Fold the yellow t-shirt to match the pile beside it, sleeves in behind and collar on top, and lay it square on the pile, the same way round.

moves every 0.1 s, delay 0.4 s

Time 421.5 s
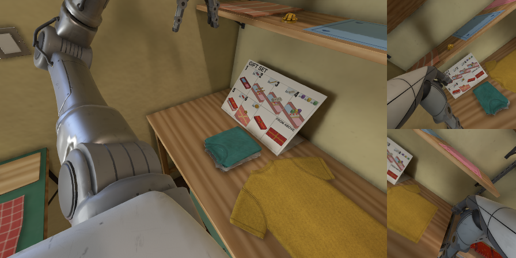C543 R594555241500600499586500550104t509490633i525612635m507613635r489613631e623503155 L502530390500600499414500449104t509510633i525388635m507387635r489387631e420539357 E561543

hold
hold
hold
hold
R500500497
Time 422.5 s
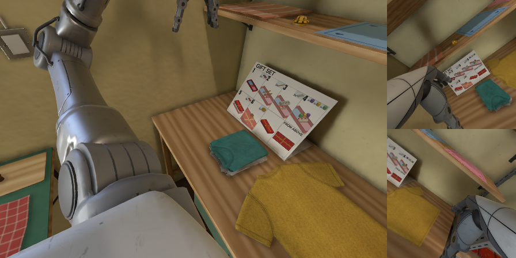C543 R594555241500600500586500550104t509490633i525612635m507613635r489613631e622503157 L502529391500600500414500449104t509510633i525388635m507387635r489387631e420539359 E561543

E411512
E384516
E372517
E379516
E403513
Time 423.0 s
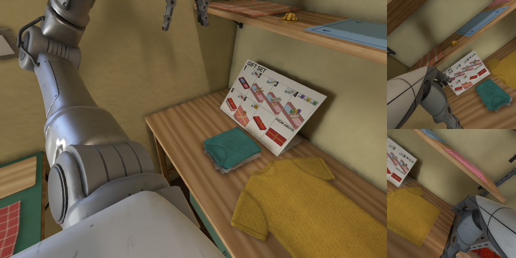C543 R593555248500600500582500557104t509490633i525612635m507613635r489613631e628503166 L489529391500600500418500443104t509510633i525388635m507387635r489387631e410539352 E557543

E439508
hold
hold
hold
hold
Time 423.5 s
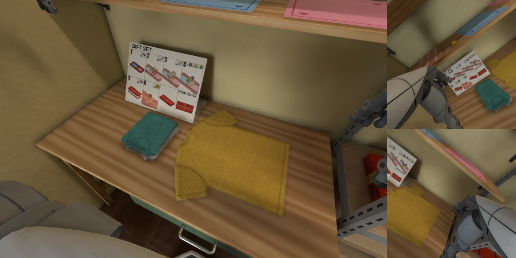C548 R567553297500600500536500593104t509490633i525612635m507613635r489613631e642501249 L401527355500600500465500406104t509510633i525388635m507387635r489387631e357537279 E522548

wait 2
B499501500
B492505500
B479513499
B467520498
B463523498
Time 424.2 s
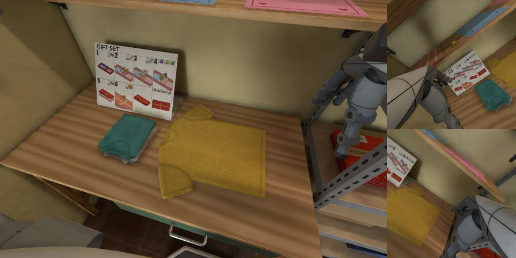C549 R559553303500600500525500597104t509490633i525612635m507613635r489613631e639501264 L388527344500600500475500403104t509510633i525388635m507387635r489387631e353537263 E516549

B468520498
B479513499
hold
hold
hold
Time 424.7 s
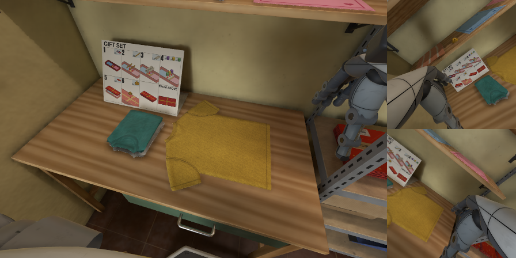C549 R559553302500600500525500597104t509490633i525612635m507613635r489613631e638501263 L388527343500600500475500403104t509510633i525388635m507387635r489387631e352538262 E516549

hold
hold
hold
hold
hold
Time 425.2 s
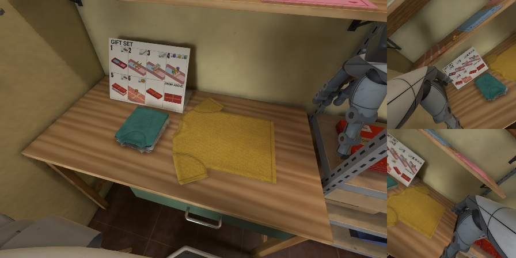C549 R560553303500600500525500597104t509490633i525612635m507613635r489613631e639502263 L389527344500600500475500403104t509510633i525388635m507387635r489387631e353537263 E516549

hold
hold
hold
R499494498e500495501 L499494498e500494500
R500486498e500487501 L500485498e500486501
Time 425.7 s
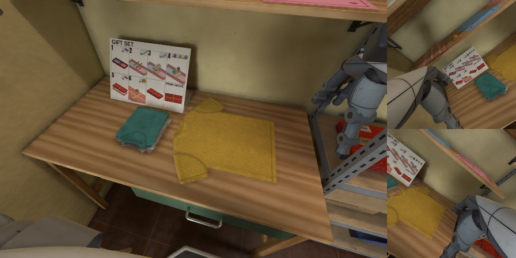C549 R560553303500600500525500597104t509490633i525612635m507613635r489613631e639501264 L388527344500600500475500403104t509510633i525388635m507387635r489387631e353537263 E516549

R502478499e500480500 L502477498e500478501
R502475498e500478500 L502474498e501475501
R501475498e500478500 L502474498e501476501
R500479498e500479501 L501478498e500479501
R500486499e500484502 L500486499e499484499
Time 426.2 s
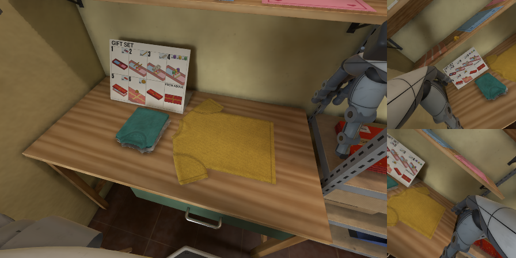C549 R559552303500600500525500597104t509490633i525612635m507613635r489613631e639501264 L388527344500600500475500403104t509510633i525388635m507387635r489387631e353537263 E516549

R501495499
hold
hold
hold
hold
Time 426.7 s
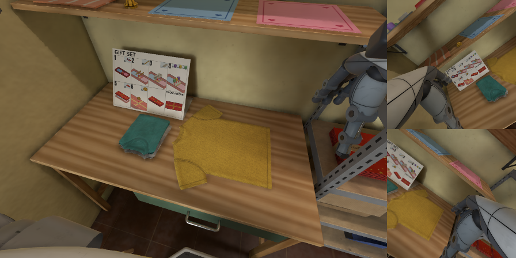C549 R559552303500600500525500597104t509490633i525612635m507613635r489613631e639501264 L388527344500600500475500403104t509510633i525388635m507387635r489387631e353537263 E516549

L501499498
L500502499500499500500
L498506500499497500500
L495512502498495499500e499508501
L493519504498494499500e498515500
L492526506498492499500e498518500
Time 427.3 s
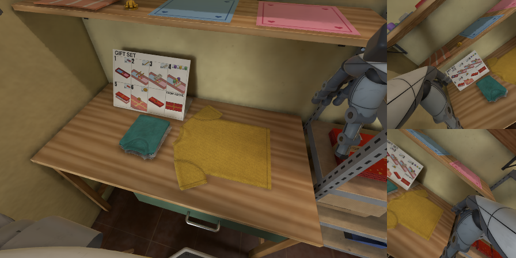C549 R559553303500600500525500597104t509490633i525612635m507613635r489613631e639501264 L388527344500600500475500403104t509510633i525388635m507387635r489387631e353537263 E516549

L492533507497491498500e498521499
L493539508496490498500e499523502
L495545509495489498500e499528503
Re500502501 L497550510495489499500e501531505
L500556511495489500500e502534505
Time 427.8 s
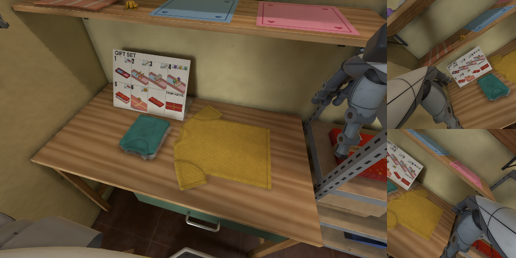C549 R559553303500600500525500597104t509490633i525612635m507613635r489613631e639501264 L385536346502600497484497401104t509510633i525388635m507387635r489387631e352542263 E516549

L505560511495490501500e504536507
L510565511494491502500e506539509
L516567510494493502500e509540513
L523568509495494503500e512541515
L532567508496496504500e514541516
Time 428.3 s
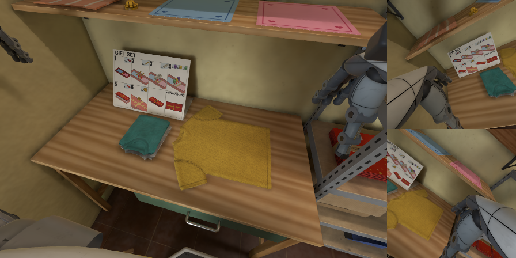C549 R559553303500600500525500597104t509490633i525612635m507613635r489613631e639501264 L382560351507599488503488401104t509510633i525388635m507387635r489387631e352557264 E516549

L541565506496498504500e517540518
L549562504497500503500e520540520
L557557502499503503500e523539521
L564552498501504503500e526538522
L569545495502506502500
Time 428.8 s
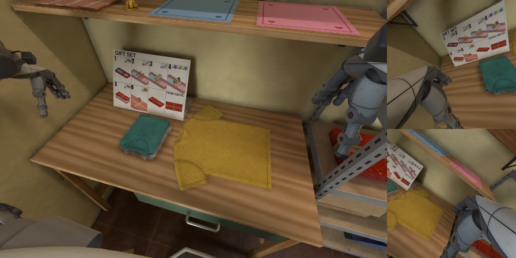C549 R559553303500600500525500597104t509490633i525612635m507613635r489613631e639501263 L391596357505598478516478404104t509510633i525388635m506387635r489387631e357577271 E516549

L572539491503507501500
L573532488504508501500e530529523
L573526485505509500500e530525523
L571520482506510499500e530522522
L567514478506510498500e530520520
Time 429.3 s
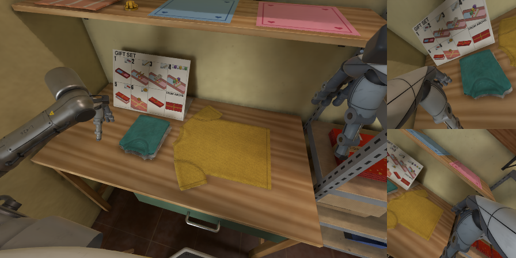C549 R559553303500600500525500597104t509490633i525612635m507613635r489613631e639501264 L421625359498597476513476404104t509510633i525388635m507387635r489387631e369597282 E516549

L562509476506510497500e529516518
L557505475505510496500e527513517
L551503475505510496500e525510516
L545501476505509496500e523508514
L538499478504507497500e520506513
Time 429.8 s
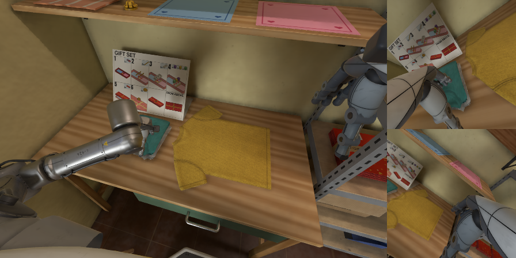C549 R559553303500600500525500597104t509490633i525612635m507613635r489613631e638501264 L454638353493599484500484401104t509510633i525388635m507387635r489387631e385610295 E516549

L531498480503506497500e517505510
L524498483503506497500e513503507
L517498486502505497500e509502506
L511498490501503498500e506501504
L506499494e504501502
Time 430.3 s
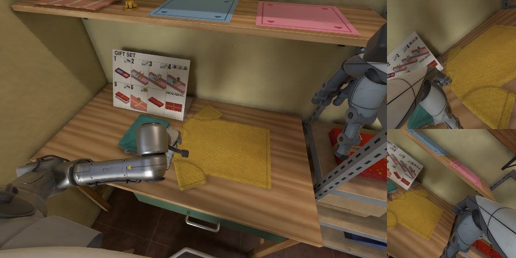C549 R559553303500600500525500597104t509490633i525612635m507613635r489613631e638501264 L482640342496600495482495402104t509510633i525388635m507387635r489387631e397615303 E516549

L502499498
hold
hold
hold
hold
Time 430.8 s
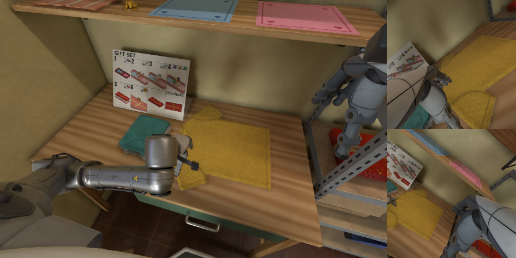C549 R559553303500600500525500597104t509490633i525612635m507613635r489613631e638501264 L493639336500600500475500403104t509510633i525388635m507387635r489387631e402616306 E516549

hold
L499498498
hold
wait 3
R497501498499500502500
R493504497497500505500
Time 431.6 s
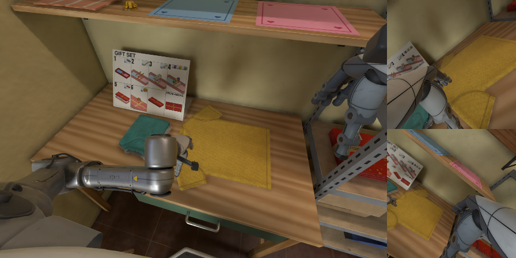C549 R559553303500600500525500597104t509490633i525612635m507613635r489613631e638501264 L492639335500600500475500403104t509510633i525388635m507387635r489387631e402616306 E516549

R487507495495501509500
R482509492493501513500
R476511489490502517500
R471512487487503522500
R465510485484505526500
R461505484481508530500
R458499484477510534500
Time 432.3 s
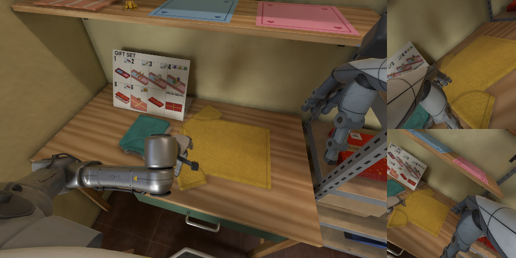C549 R554556301488599493526510596104t509490633i525612635m507613635r489613631e639504265 L493639335500600500475500403104t509510633i525388635m507387635r489387631e402616306 E516549

R458491486473513537500
R459481490469517540500
R463472498464521542500
R470464509460524544500
R480460523456526545500
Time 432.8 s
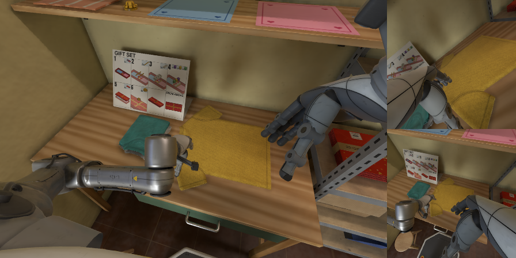C549 R534559292444576468522550584104t509490633i525612635m506613635r489613631e641516271 L493639335500600500475500403104t509510633i525388635m507387635r489387631e402616306 E516549

R491462537454528545500e508555493
R503471548455529543500e506552490
R512484552459529540500e505551488
R520497552463530537500
R529510552464531534500
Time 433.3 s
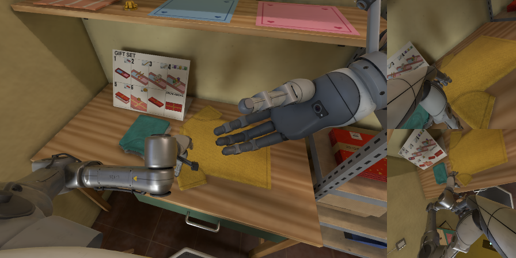C549 R515540294403495475488595528104t509490633i525612635m506613635r489613631e646539273 L492639335500600500475500403104t509510633i525388635m507387635r489387631e402616306 E516549

R538523552464531533500
R545538549463532532500
R551552542463534530500e498542479
R556565532463535528500e496540477
R558577520462535526500e495539475
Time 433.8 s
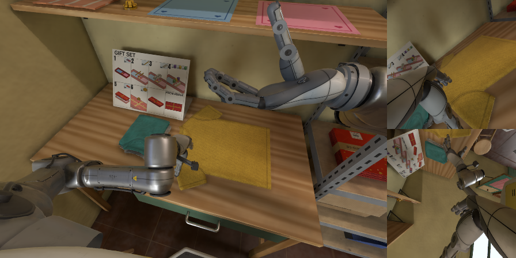C549 R522531324433443548430569485104t509490633i525612635m506613635r489613631e648561267 L492639335500600500475500403104t509510633i525388635m507387635r489387631e402616306 E516549

R557585508462536525500e494536477
R555589496462536526500e492536477
R550591486461538533500e487539479
R538583481464538541500e483540484
R525569481470537543500e480538489
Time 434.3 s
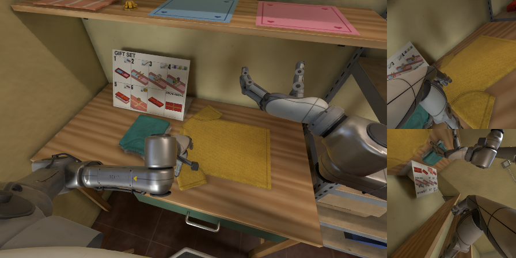C549 R551561347502478598402520507104t509490633i525612635m506613635r489613631e647583255 L492639335500600500475500403104t509510633i525388635m507387635r489387631e402616306 E516549

R514556482476535541500e479534493
R508547483481534538500e479530494
R504542483484533534500e480528494
R502537482485531530500e481525494
R500532482487529526500e482522494
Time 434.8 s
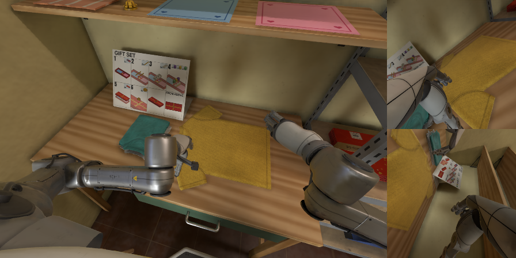C549 R576607342546557568424486563104t509490633i525612635m506613635r489613631e641602244 L492639335500600500475500403104t509510633i525388635m507387635r489387631e402616306 E516549

R499528483489526523500e484518494
R499524485490524519500e485517494
R498520486491521515500e486514496
R498516488493517512500e489511496
R498512490495513509500e492509497
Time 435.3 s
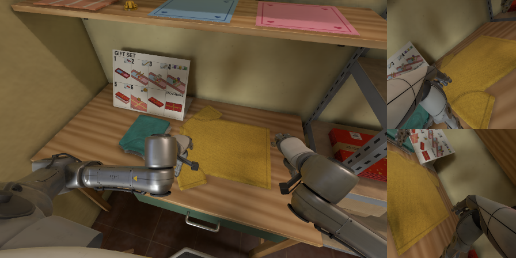C549 R578629332528592526477481595104t509490633i525612635m506613635r489613631e632615240 L492639335500600500475500403104t509510633i525388635m507387635r489387631e402616306 E516549

R499508492496510506500e494506499
R499504495497506504500
hold
hold
hold
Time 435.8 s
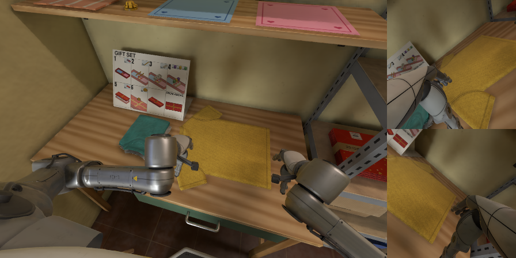C549 R577642324503600503520497598104t509490633i525612635m506613635r489613631e626622236 L493639335500600500475500403104t509510633i525388635m507387635r489387631e402616306 E516549

hold
hold
R499499499
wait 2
R499501500t500501500i500499500m500499500r500499500 L500501498t500499500i500501500m500501500r500501500
R499503501t501504501i500496501m500496500r500496500 L500503497t501496501i500504501m500504500r500504500
R499504501t501507501i500493501m500492500r500492500 L500505497t501493501i500507501m500508500r500508500
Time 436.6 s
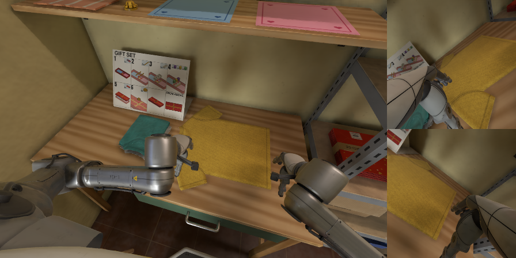C549 R576643323500600500525500597104t509490633i525612635m506613635r489613631e625623236 L493639335500600500475500403104t509510633i525388635m507387635r489387631e402616306 E516549

R498504501t501509500i500491500m500490500r500490500 L500506496t501491500i500509500m500510500r500510500
R498505501t502510500i500490500m500489500r500489500 L501507496t502490500i500511500m500511500r500511500
R499505501t502510500i500490499m500489500r500489500 L501507496t502490500i500510499m500511500r500511500
R499506501t502510500i500490500m500489500r500489500 L500507496t502490500i500510500m500511500r500511500
R499506501t502510500i500490500m500489500r500489500 L500508495t502490500i500510500m500511500r500511500
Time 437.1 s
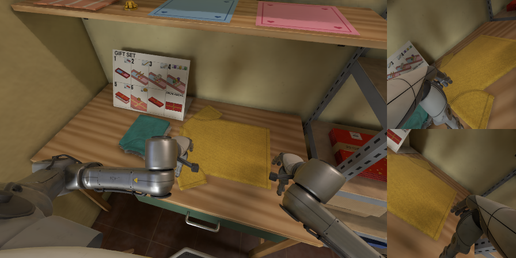C549 R576644323500600500525500597095t510495634i525606636m506607635r489607631e624624236 L493641335500600500475500403095t510505634i525393636m506393635r489393631e402617305 E516549

R498506502t502511500i500490500m500489500r500489500 L500508495t502489500i500510500m500511500r500511500
R498507502t502510500i500489500m500489500r500489500 L501509495t502490500i500511500m500511500r500511500
R498507502t502510500i500489500m500489500r500489500 L501509495t501491500i500505500m500505500r500505500
R499507501t501509500i500493500m500495500r500495500 L501509495t500498500i500505500m500505500r500505500
R499507501t501503500i500495500m500495500r500495500 L501509495t500498500i500503500
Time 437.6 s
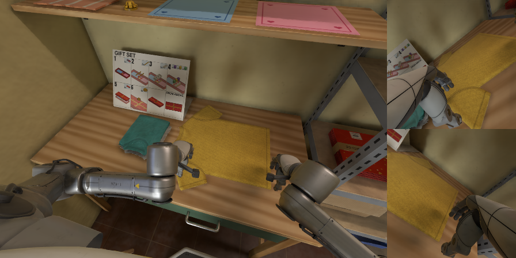C549 R575648324500600500525500597063t512511634i525590636m506590635r489590631e623625235 L493645333500600500475500403063t512489634i525410636m506410635r489410631e402619303 E516549

R498507502t500502500i500496500m500497500 L501509494i500502500m500501500r500502500e499501497
R498507502t500499500i500499500m500499500 L500509494t501490498i500506499m500503499
R499507502t500506499i500496499m500499499 L500508495t500498500i500501500m500501500
R499506501t500501500i500499500m500499500 L500508495t500496500i500503500m500502500
R498506501m500499500 L501508495t499503501i500498500m500499500
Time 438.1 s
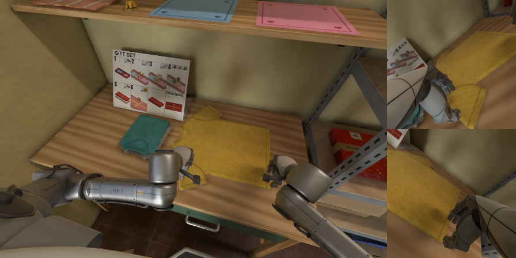C549 R574652326500600500525500597039t514523634i525578636m506578635r489578631e622626235 L494650331500600500475500403045t513481634i525420635m506420635r489420631e402621300 E516549

R498506501t500506499i500496499m500498500 L501508496m500499500
R499506501t500500501i500501500m500499500 L501507496i500498500
R499505501t500503500i500499500 L500506496
R499504501t500498501i500503501m500501501 L500506496
R499504501t500499500m500501500 L500506497
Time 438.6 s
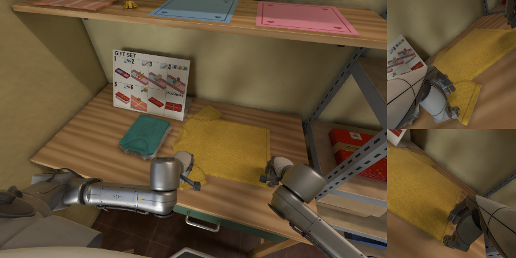C549 R574656327500600500525500597035t514525634i525575635m506576635r489577631e621627235 L494655329500600500475500403039t514476634i525422635m506421635r489420631e401622297 E516549

R499503501 L500504497
L500502498
hold
hold
hold
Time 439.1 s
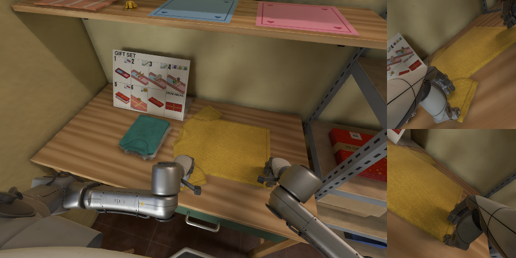C549 R573659328500600500525500597033t515526634i525575636m506576635r489577631e619628235 L495658327500600500475500403041t514478634i525420635m506420635r489420631e401624295 E516549

R500501499 L500500499
R500502499 L500502499501500500500
R500503499501501500500 L500503499
R500504499 L499504499
R499505499501500499500 L499505499
R500505499502500499500 L500505499501500499500
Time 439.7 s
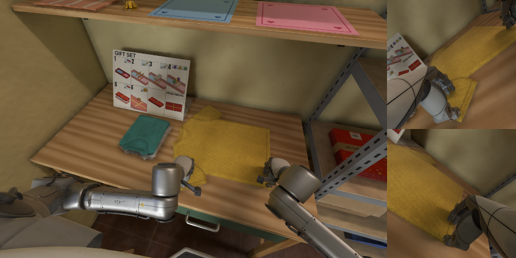C549 R573659328500600500525500597034t514526634i525575636m506576635r489577631e619628235 L495659327500600500475500403041t514478634i525420635m506420635r489420631e401624294 E516549

R500504500e502499498 L500504499
R500504499501500500500 L500504499
R500503499 L500504499501500500500
R500503499 L500503499
R500502499501500500500
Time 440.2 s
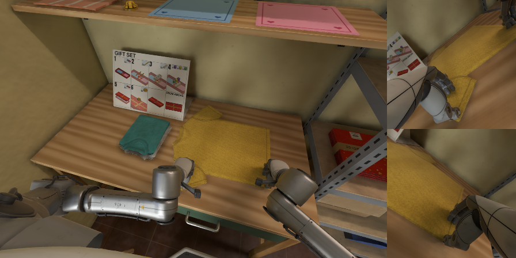C549 R573661328501600502525498597034t514526634i525575636m506576635r489576631e618629233 L495661327500600501475501403041t514478634i525420635m506420635r489420631e401624293 E516549

hold
hold
Lt500501500
R500500500t500502500i500498500m500499500r500498500 Lt500498500i500501500m500501500r500502500
R500500501t501505500i500494500m500496500r500495500 L500501501t501495500i500505500m500504500r500505500
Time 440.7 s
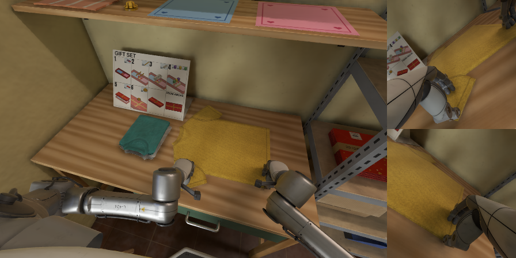C549 R573663328501600503525497597034t514526634i525575636m506576635r489576631e619629232 L495663327500600502475502403041t514478634i525420635m506420635r489420631e401625292 E516549

R500501502 L500501502
R500501502t501504500i500494500m500496500r500495500 L500501503i500505500m500505500r500505500
R501501502t501504500i500494499m500496500r500495500 L501501503t501496500i500505500m500504500r500505500e500498505
R501501503i500494499m500496500r500495500 L501501503t501496500i500505500m500504500r500505500
R501501503t501504500i500494500m500496500r500495500 L501501503i500505500m500504500r500505500
R501501503t501504500m500496500r500495500 L500501502t501496500i500505500m500504500r500505500
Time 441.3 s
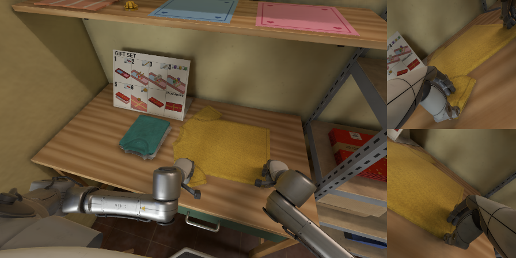C549 R573663329501600503525497597026t515529634i525571636m506572635r489572631e619629233 L495663328500600502475502403034t514474634i525424635m506424635r489424631e401625293 E516549

R501501503t501504500i500496500m500496500r500495500 L500501502t501496500i500505500m500504500r500505500
R501501503t501504500i500494500m500496500r500495500 L500501503t501496500i500505500m500504500r500505500
R501501503t501504500i500495500m500496500r500495500 L501501503t501495500i500505500m500504500r500505500
Rt501505500i500495500m500496500r500495500 L501501503i500505500m500504500r500505500
R500501501t501505500i500494500m500496501r500495500 L501501503t501495500i500506500m500504500r500505500
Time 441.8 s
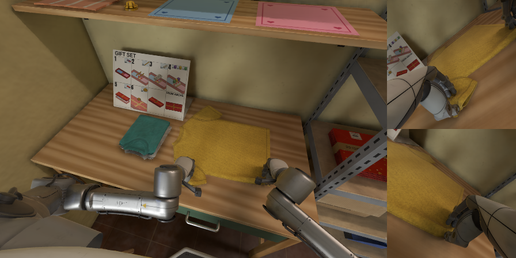C549 R574663331501600503525497597015t516533634i525563636m506566635r489564631e619628234 L495663329501600502475502403024t515471634i525431635m506430635r489432631e401624294 E516549

Rt501505500i500494499m500496500r500495500 L500501503t501495500i500506500m500504500r500505500
Rt501506500i500494499m500495500r500495500 L500501502t501495500i500506500m500504500r500505500
Rt501506500m500495500r500495500 L500501501t501495500i500506500m500504501r500505500
Rt500503499m500495500 Lt501495500i500506499m500504500r500505500
Rm500494500 Lt501495500i500506498m500505500r500505500
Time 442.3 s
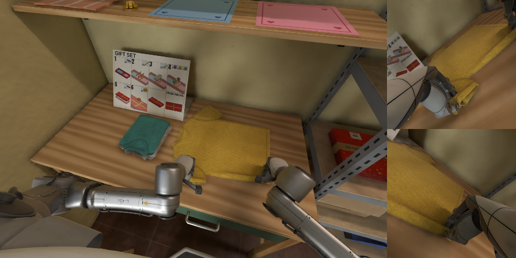C549 R574663332501600503525497597003t516538635i525556636m506560635r489557632e619628235 L496663331501600502475502403011t516465634i525439636m506437635r489439631e402624295 E516549

Rt501511497i498496499m500498499 Lt501495500m500505500r500504500
Rt503524492i497490496m500495497 Lt500497500m500505500
Rt505537484i495483492m499492494 L500502499t500498499m500506499
Rt505540481i494481490m499490494 Lt501490497i498504499m500503498
Rt505539481 Lt503476491i496511496m500506496
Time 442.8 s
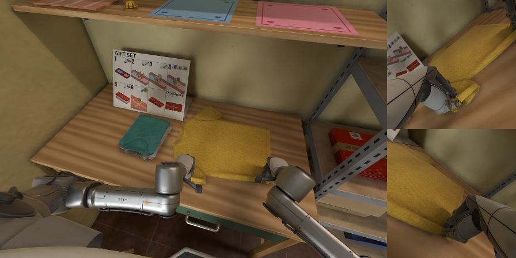C549 R574663332501600503525497597000t516538635i526553635m506555636r489551632e619628235 L496663332501600502475502403001t517461635i525445636m506442635r489446632e402624296 E516549

Rt505538481i494480490 Lt505464484i495517492m499509494
Rt505538481 Lt505462481i495520490m499510494
Rt505537481 Lt505462482
Rt505537481 Lt505463482
Rt505537481 Lt505464482
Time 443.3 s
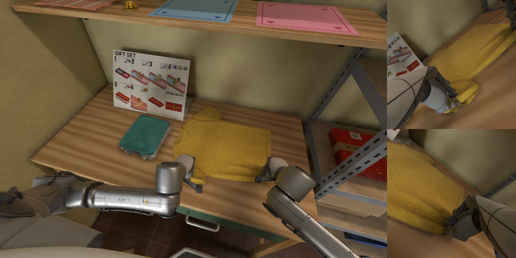C549 R574663332501600503525497597000t517542635i526553635m506555635r489551632e619628235 L496663332500600502475502403000t517459635i525446636m507446635r489449632e402624296 E516549

Rt505537481 Lt505464482
Rt505537481 Lt505464482
Rt505537481 Lt505464482
Rt505537481 Lt505464482
Rt505537481 Lt505464482
Rt505537481 Lt505464482
Rt505537481 Lt505464482
Rt505537481 Lt505464482
Rt505537481 Lt505464482
Rt505537481 Lt505464482
Rt505537481 Lt505464482
Rt505537481 Lt505464482
Rt505537481 Lt505464482
Rt505537481 Lt505465482
Rt505537481 Lt505465482
Rt505537481 Lt505465482
Rt505537481 Lt505465482
Rt505537481 Lt504465482
Rt505537481 Lt504465482
Rt505537481 Lt504465482
R500499500499500500500t505537481 L500498500499500500500t504465482
R500497500498500500500t505537481 L500493500498500501500t504465482
R500495500497500501500t505537481 L500488501498500501500t504465482
R500494500497500501500t505537481 L501484502497500501500t504465482
R501494500497500501500t505537481 L501483504496500501500t504465482
R500493501496500501500t505537481 L502483506496500501500t504465482e507492517
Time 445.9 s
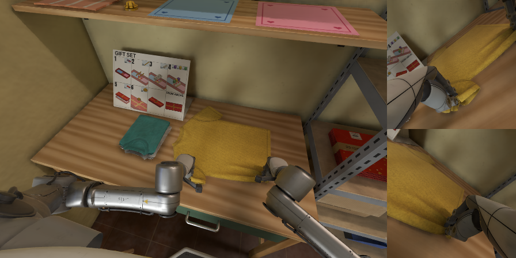C549 R574663332501600502525498597000t517542635i526554636m506555635r489551632e619628235 L496662332501600501475501403000t517456634i525444636m506446635r489449632e402624296 E516549

R500493503496500501500t505537481 L503482509496500501500t504465482
R500494504496500501500t505537481 L504481511496500502500t504465482
R502494504495500501500t505537481 L504482514495500502500t504465482
R502494504495500502500t505537481 L504482516495500502500t504465482
R502494505495500502500t505537481 L505483519495500501500t504465482
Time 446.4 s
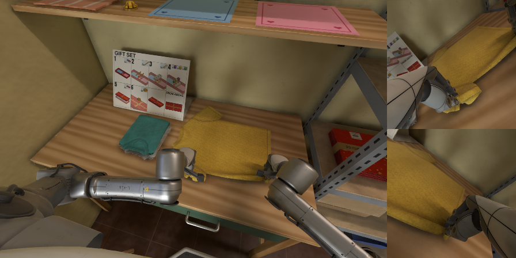C549 R574660333499600496525504597000t517542635i526554636m506555635r489551632e619627239 L497655334499600495475495403000t517456634i525444636m506446635r489449632e404621301 E516549

R501494506495500501500t505537481 L506485521496500501500t504465482
R502495507495500501500t505537481 L507487522496500501500t504465482
R502495507495500501500t505537481 L507489523496500501500t504465482
R502496506495500501500t505537481 L507491523495500501500t504465482e511487519
R502496506496500501500t505537481 L506493523496500502500t504465482
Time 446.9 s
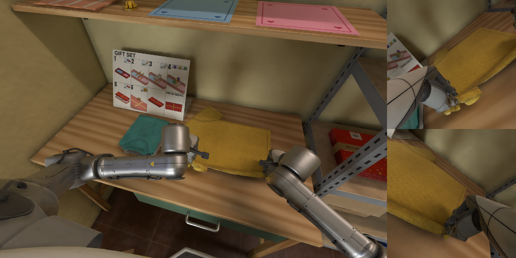C549 R575658335496599487525513596000t517543635i526554636m506555635r489551632e620625245 L499646342497599486475486404000t517456634i525443636m506446635r489449632e409617310 E516549

R502497505496500501500t505537481 L505495521497500501500t504465482
R501497505497500501500t505537481 L505497519497500501500t504465482
R501498505497500501500t505537481 L505498517497500501500t504465482
R501499504497500501500t505537481 L505498515497500501500t504465482
R501499502t505537481 L503499510t504465482
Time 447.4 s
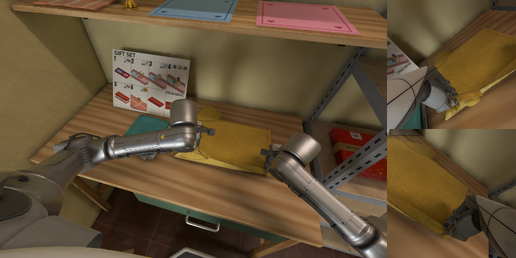C549 R576656338495598479525521595000t517543635i526554636m506555635r489551632e619623252 L502642353494597478475478406000t517456634i525443636m506446635r489449632e414611320 E516549

Rt505537481 L501499504t504465482
Rt505537481 Lt504465482
Rt505537481 Lt504465482
Rt505537481 Lt504465482
Rt505537481 Lt504465482
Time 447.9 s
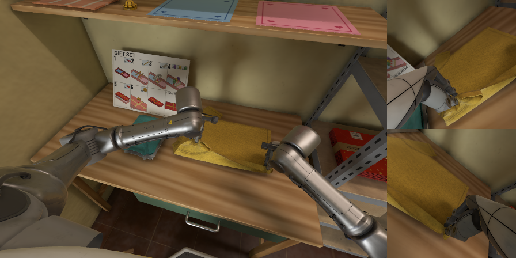C549 R576655340493596474524527593000t517543635i526554636m506555635r489551632e619621256 L504641361492596473476472407000t517456634i525443636m506446635r489449632e419607324 E516549

Rt505537481 Lt504465482
Rt505537481 Lt504465482
Rt505537481 Lt504465482
R500499500499500500500t505537481 L500500501t504465482
R500500501498500501500t505537481 L501501505498500500500t504465482
R500500502497500501500t505537481 L503502509497500501500t504465482
R500501502496500501500t505537481 L503502512496500501500t504465482
R501501503495500501500t505537481 L504503513495500501500t504465482
